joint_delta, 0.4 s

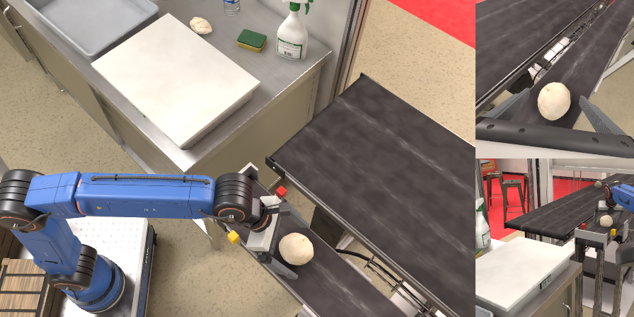R joints 2 6 84 -9 55 -163, 1018 -127 982, 56 -14 -82, -26 -96 -1, 128. Camera 925 -470 2036, -5 50 -86, 100 2 -5

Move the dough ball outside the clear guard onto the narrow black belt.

R491471456501574497500
